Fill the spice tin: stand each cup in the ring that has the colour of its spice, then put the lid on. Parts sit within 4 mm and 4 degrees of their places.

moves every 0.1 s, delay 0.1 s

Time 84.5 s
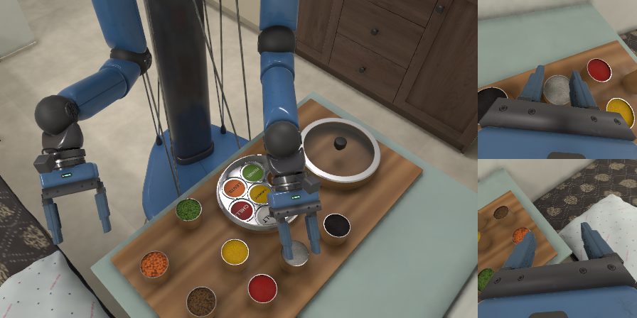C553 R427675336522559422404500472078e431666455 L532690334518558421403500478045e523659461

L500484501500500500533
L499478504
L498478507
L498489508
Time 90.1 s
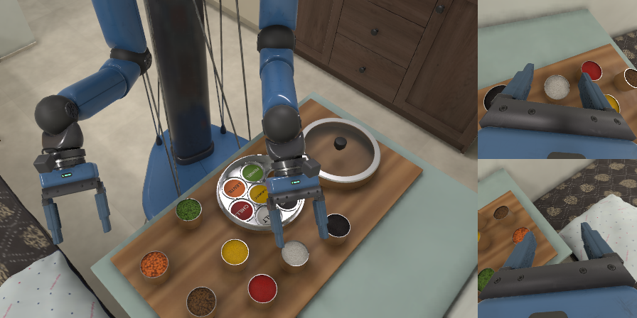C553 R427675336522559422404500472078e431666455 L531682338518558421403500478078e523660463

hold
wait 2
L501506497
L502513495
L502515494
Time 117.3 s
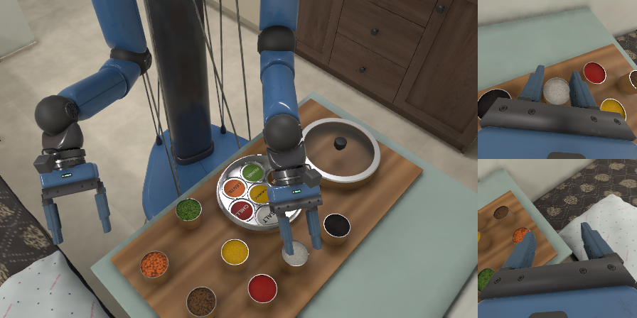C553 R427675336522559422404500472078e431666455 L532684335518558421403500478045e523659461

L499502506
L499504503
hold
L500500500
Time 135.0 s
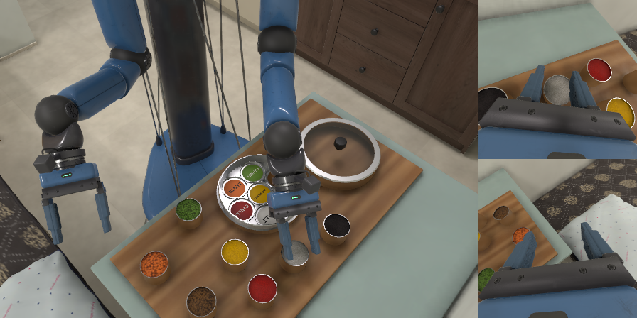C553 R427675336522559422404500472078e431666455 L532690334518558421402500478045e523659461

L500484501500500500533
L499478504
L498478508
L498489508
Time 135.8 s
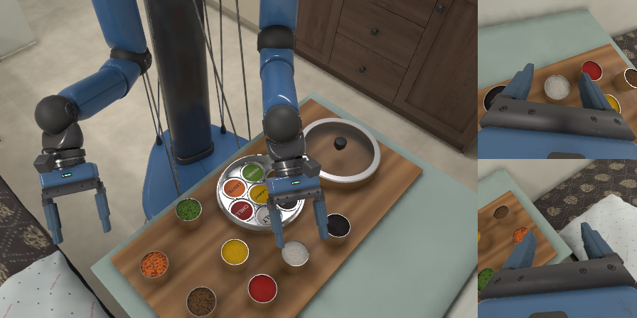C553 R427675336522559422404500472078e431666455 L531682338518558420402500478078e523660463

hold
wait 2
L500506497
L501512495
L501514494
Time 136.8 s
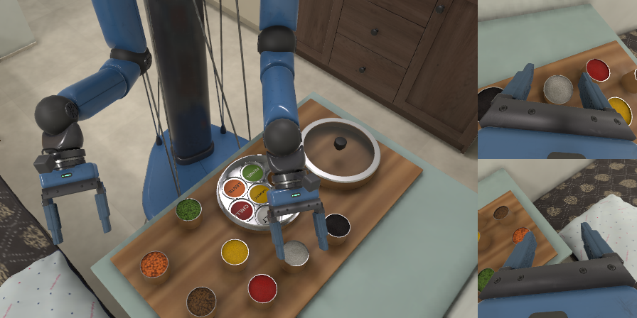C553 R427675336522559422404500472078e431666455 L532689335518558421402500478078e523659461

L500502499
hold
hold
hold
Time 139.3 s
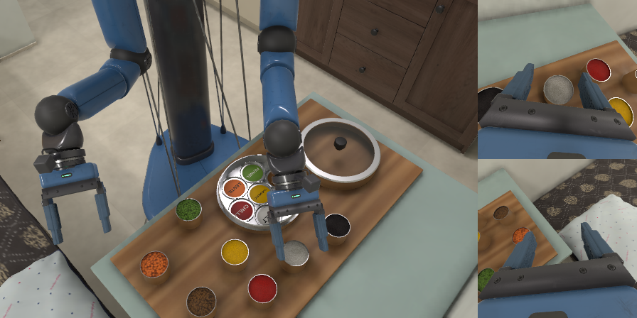C553 R427675336522559422404500472078e431666455 L532690334518558420402500478078e523659461

hold
hold
hold
hold
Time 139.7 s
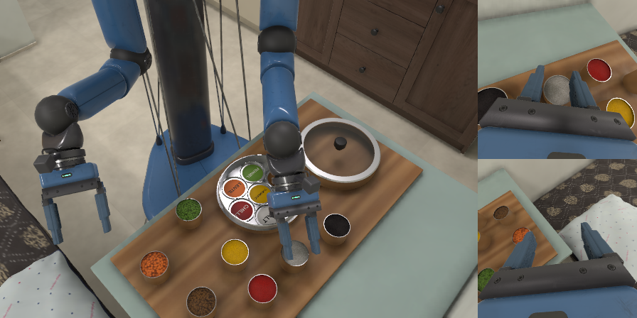C553 R427675336522559422404500472078e431666455 L532690334518558421402500478045e523659461

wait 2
L500492501
L500484501500500500533
L499479504
L498478507
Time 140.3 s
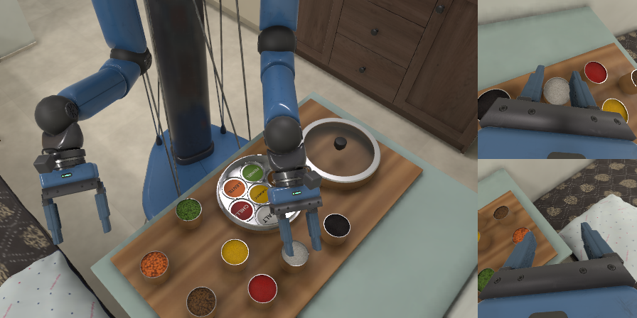C553 R427675336522559422404500472078e431666455 L532686335518558421402500478046e523659461

L498489508
L499501506
L500504503
L500502501
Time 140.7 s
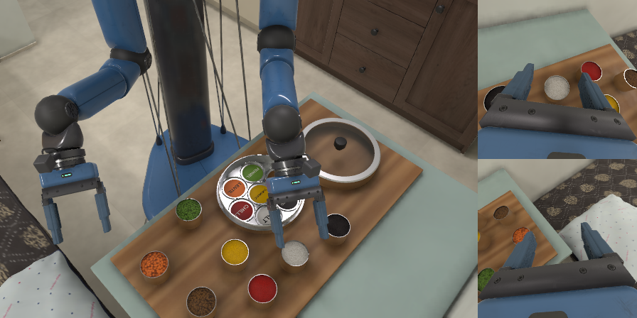C553 R427675336522559422404500472078e431666455 L531682338518558421402500478078e523660463

hold
hold
L501506498
L501512495
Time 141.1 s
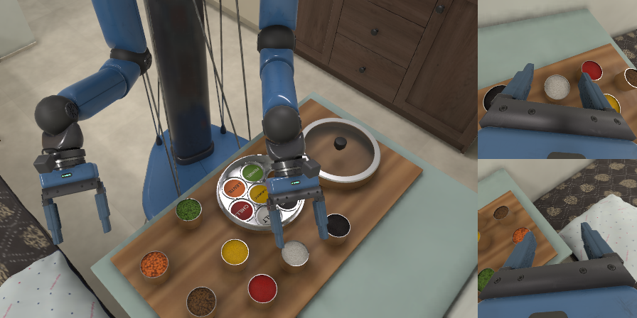C553 R427675336522559422404500472078e431666455 L531683338518558421402500478078e523660464

L501514494
L501512494
L501509495
L501506497500500500467
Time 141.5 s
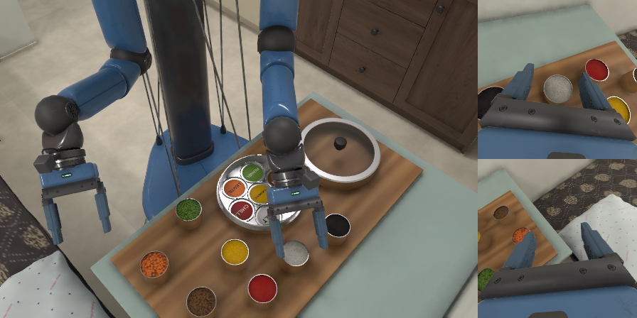C553 R427675336522559422404500472078e431666455 L532689335518558421402500478078e523659462

L500503499
L500502500
hold
hold
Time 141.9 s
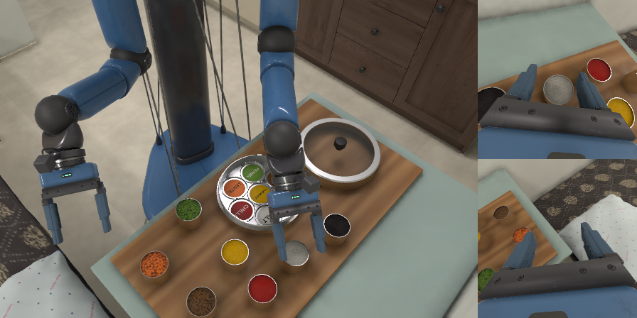C553 R427675336522559422404500472078e431666455 L532690334518558421402500478061e523659461

hold
hold
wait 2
L500492500
L500484501500500500533
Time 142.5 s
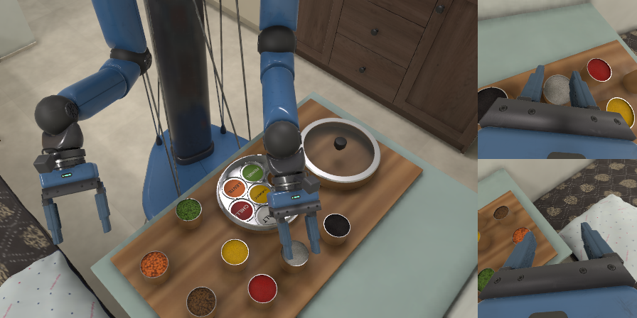C553 R427675336522559422404500472078e431666455 L532690334518558421402500478045e523659461

L499478504
L498478508
L498489508
L499502506
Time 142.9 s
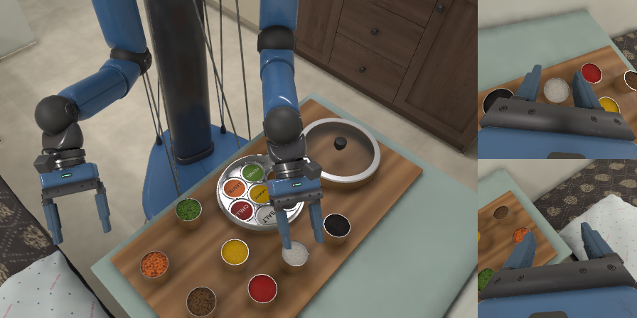C553 R427675336522559422404500472078e431666455 L531682336518558421402500478054e523659462

L500504503
hold
L500500500
hold
L500501500
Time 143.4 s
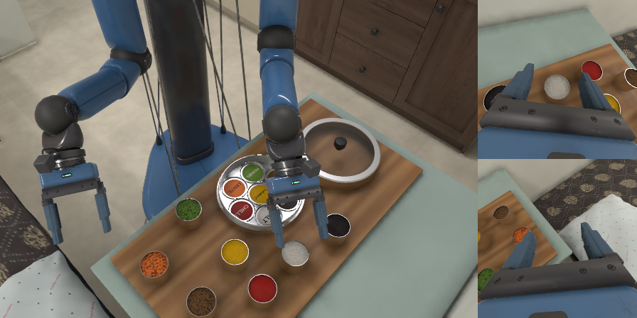C553 R427675336522559422404500472078e431666455 L531683338518558421402500478078e523660464

L501506498
L501512495
L501514494
L501512494
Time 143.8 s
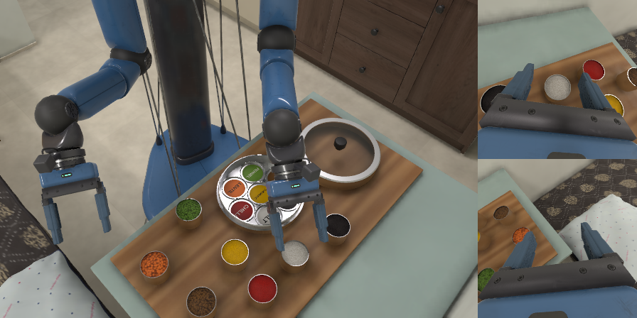C553 R427675336522559422404500472078e431666455 L531685337518558421402500478078e523659463

L501509496
L501506497500500500467
L500503499
L500502500
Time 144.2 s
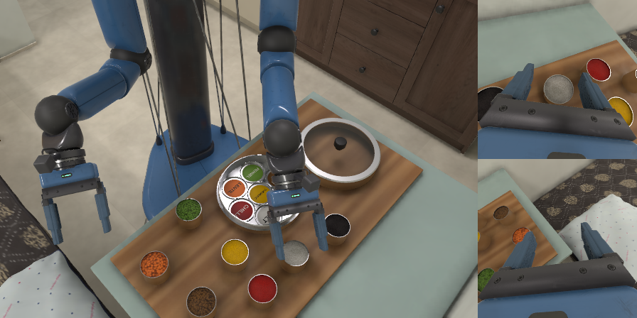C553 R427675336522559422404500472078e431666455 L532690335518558421402500478078e523659461

hold
hold
hold
L500500500
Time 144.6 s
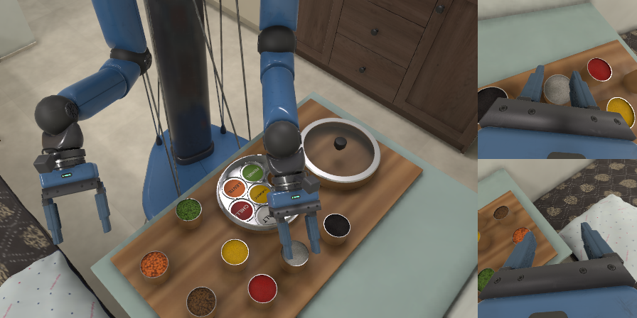C553 R427675336522559422404500472078e431666455 L532690335518558421402500478045e523659461

hold
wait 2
L500492500
L500483501500500500533
L499478504
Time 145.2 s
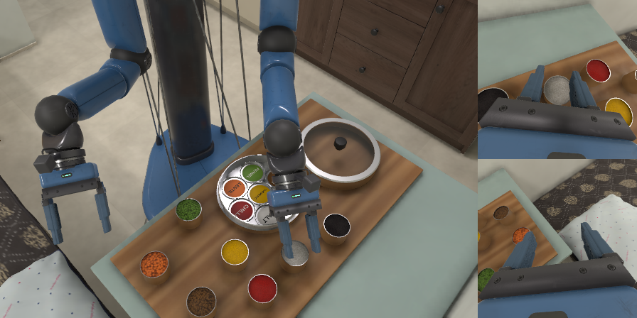C553 R427675336522559422404500472078e431666455 L532688334518558421402500478045e523659461

L498478507
L498489508
L499501507
L500504503
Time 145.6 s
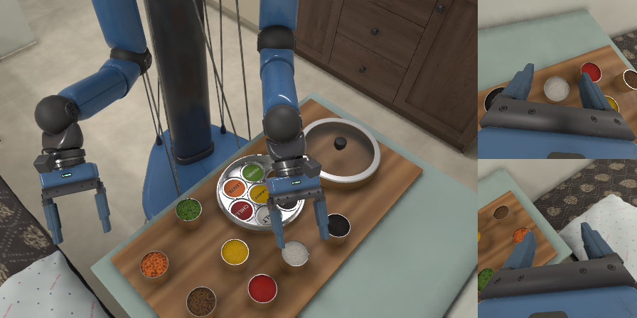C553 R427675336522559422404500472078e431666455 L531682337518558421402500478078e523659463

hold
L500500500
hold
L500501500
L501506498
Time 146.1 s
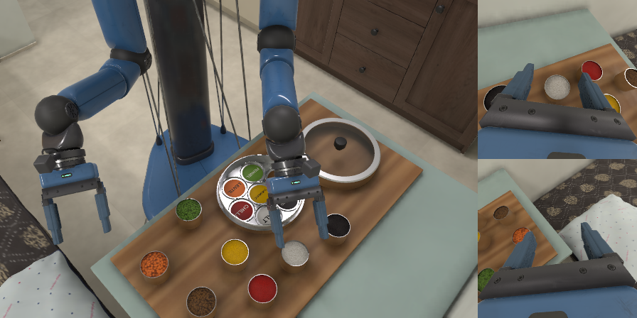C553 R427675336522559422404500472078e431666455 L531682338518558421402500478078e523660464

L501512495
L501514494
L501513494
L501509496
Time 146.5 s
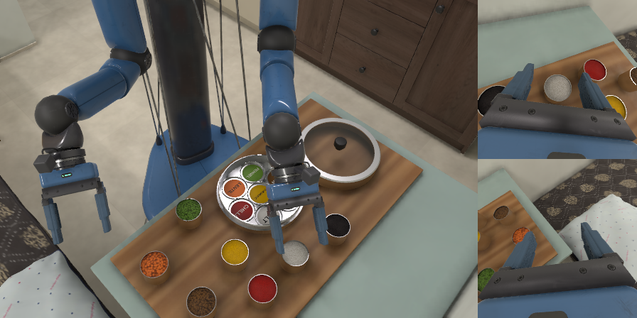C553 R427675336522559422404500472078e431666455 L531687336518558421402500478078e523659462

L501506498500500500467
L500503499
L500502499
hold
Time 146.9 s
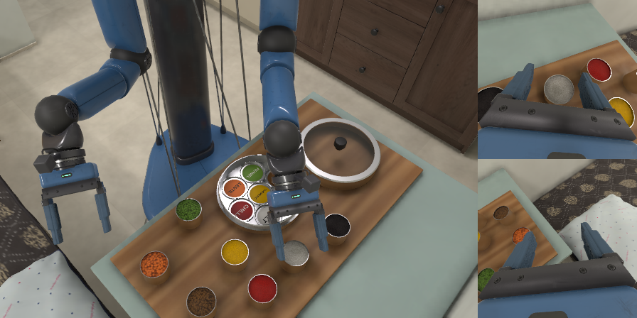C553 R427675336522559422404500472078e431666455 L532690335518558421402500478078e523659461

hold
hold
hold
hold
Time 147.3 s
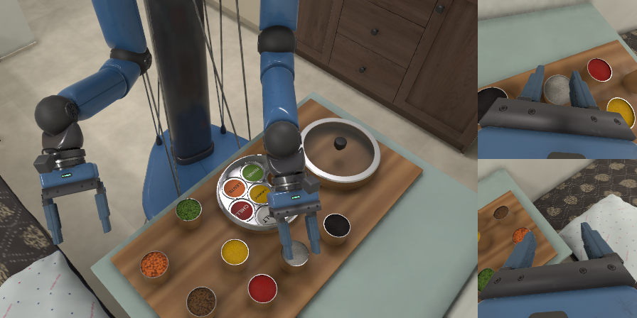C553 R427675336522559422404500472078e431666455 L532690334518558421402500478045e523659461

hold
L500492501
L500484501500500500533
L499479504
L498478507
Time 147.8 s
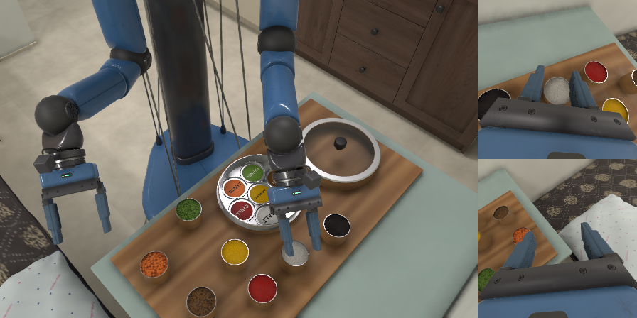C553 R427675336522559422404500472078e431666455 L532686335518558421402500478046e523659461

L498489508
L499501506
L500504503
hold
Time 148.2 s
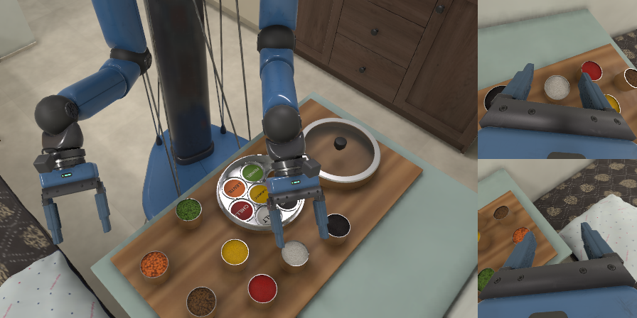C553 R427675336522559422404500472078e431666455 L531682338518558421402500478078e523660463

hold
hold
L500506498
L501512495
L502514494
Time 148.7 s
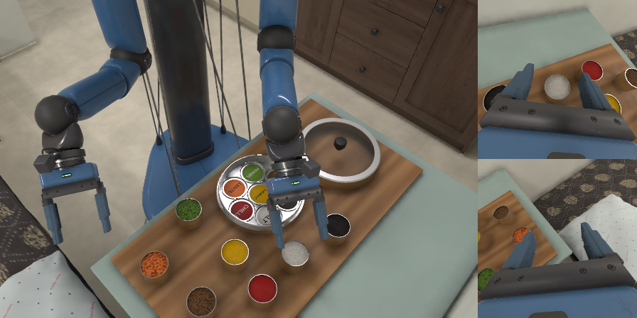C553 R427675336522559422404500472078e431666455 L531684337518558421402500478078e523660463

L502513494
L501509496
L500506497500500500467
hold
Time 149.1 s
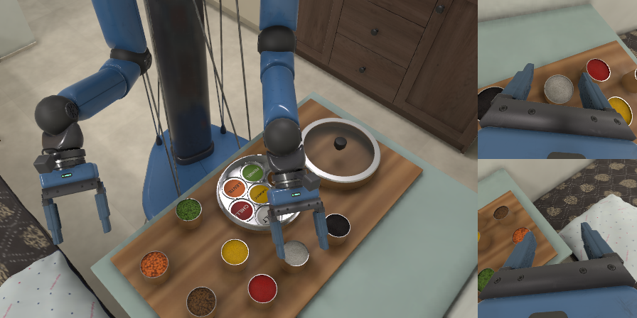C553 R427675336522559422404500472078e431666455 L532689335518558421402500478078e523659462

L500502500
L500501500
hold
hold
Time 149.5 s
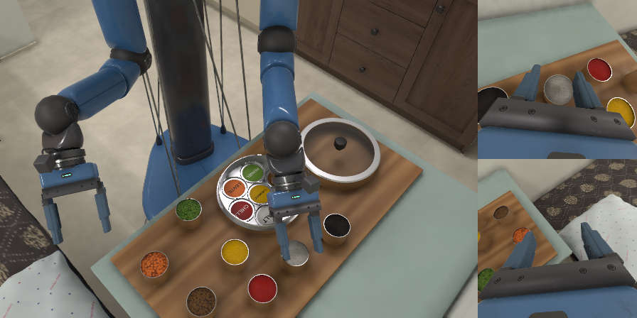C553 R427675336522559422404500472078e431666455 L532690335518558421402500478050e523659461

hold
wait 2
L500492500
L500484501500500500533
L499479504
